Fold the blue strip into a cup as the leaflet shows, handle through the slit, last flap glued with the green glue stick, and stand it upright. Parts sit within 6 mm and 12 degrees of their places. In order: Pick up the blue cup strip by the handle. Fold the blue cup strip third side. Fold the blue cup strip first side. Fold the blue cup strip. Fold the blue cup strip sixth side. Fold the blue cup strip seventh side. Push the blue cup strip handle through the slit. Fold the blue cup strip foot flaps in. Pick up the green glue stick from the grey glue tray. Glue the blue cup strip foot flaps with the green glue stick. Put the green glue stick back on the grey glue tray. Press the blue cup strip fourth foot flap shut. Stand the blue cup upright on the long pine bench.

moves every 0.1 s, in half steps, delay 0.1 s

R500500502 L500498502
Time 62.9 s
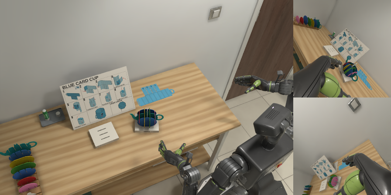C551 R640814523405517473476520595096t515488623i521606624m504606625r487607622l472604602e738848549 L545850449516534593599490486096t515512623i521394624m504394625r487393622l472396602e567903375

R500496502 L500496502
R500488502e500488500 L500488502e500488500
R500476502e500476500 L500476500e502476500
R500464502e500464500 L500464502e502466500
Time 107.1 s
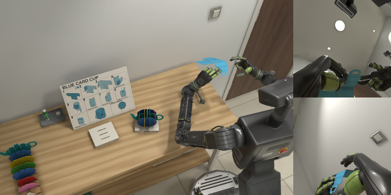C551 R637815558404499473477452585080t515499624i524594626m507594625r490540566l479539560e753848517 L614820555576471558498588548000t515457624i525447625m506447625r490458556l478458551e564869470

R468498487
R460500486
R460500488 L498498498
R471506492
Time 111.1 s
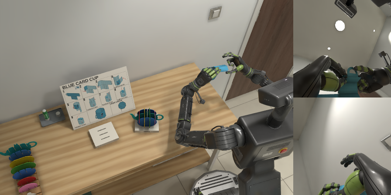C551 R624811560404495473482439577079t515500624i524594625m507593625r490540566l479539560e736856521 L614821555576471558498588548000t515457624i523447625m506447625r490457556l478458551e564869470

R499488510
R499490508
Rt501501500
hold
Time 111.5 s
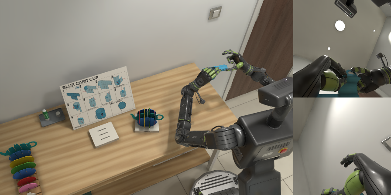C551 R624808563404495473482439577080t515499624i524594625m507593625r490540566l479539560e735854524 L614821555576471558498588548000t515457624i523447625m506447625r490457556l478458551e564869470

R501500494
R503504490
R504512483t500502501
R507520479
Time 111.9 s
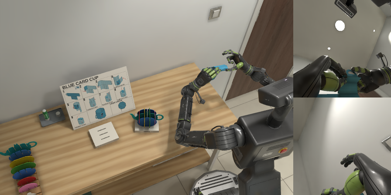C551 R624808562404495473482439577079t515500624i524594625m507593625r490540566l479539560e736854523 L614820555576471558498588548000t515457624i523447625m506447625r490457556l478458551e564869470

R520522485t499500500
R532520495t500499500
R541520506
R544522512498500500500t500505500i500493500m499494500
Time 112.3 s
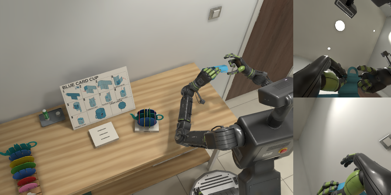C551 R628813559404495474482439577079t515500625i524594625m507593625r490540566l479539560e739857519 L614821555576471558498588548000t515457624i523447625m506447625r490457556l478458551e564869470

R529534522481504497500t500511500i500487500m499488500
R511548531463508495500i500487500m500488500
R501558534454510492500t500510500i500487500m500488500
R497558535454508492500t500509500i500488500m500488500
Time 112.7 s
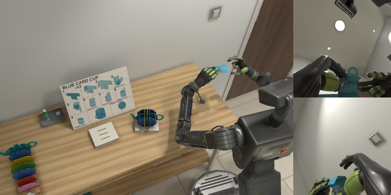C551 R634821565403493477484451585059t515509625i524582625m506583625r490540566l479539560e744858515 L614820555576471558497588548000t515457624i523447625m506447625r490457556l478458551e564869470

R492550529461508494500t500509500i500488500m500488500
R487540524467508495500t500509500i500495500m500495500
R490522512481504495500t500510500i500496500m500495500
R496506503t500508498i499495499m500495499l500500499
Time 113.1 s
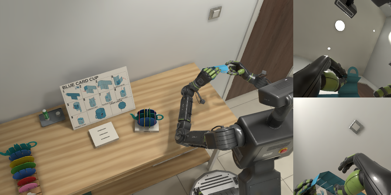C551 R633832572401492486488479597035t515519625i524569625m506570625r490540566l479539560e745856515 L614821555576471558498588548000t515457624i523447625m506447625r490457556l478458551e564869470

Rt500503500i500498500m500497500l500501500
R499498496500500500500t501510498i499495499m500495499r500500499l500501499
R497496496502500500500t500502501i500499501m500499501r500500501l500500501
R482496499512500500500t500505499i500498500m500497499r499500500l500499500
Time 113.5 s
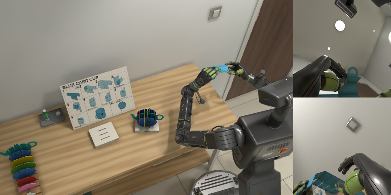C551 R632834573401493486488482598023t515527624i524565625m506566625r490540566l479539559e745855516 L614820555576471558498588548000t515457624i523447625m506447625r490457556l478458551e564869470

R465498499520498499500t501514496i499492498m500492497r500500498l500500498 Lt503466481
R461498498514498500500t499499500i500501500m500501500r500500501l501500500
R465496495r500500501l500500501
R467496493m500505502
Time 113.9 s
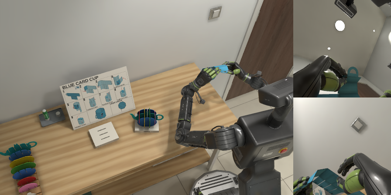C551 R626834573401494484487473595007t516538622i523560624m506560623r490540565l479539558e739858518 L614821555576471558498588548000t515457624i523447625m506447625r490457556l478458551e564869470

R468494490t500496501
R481496493
R493498497
hold
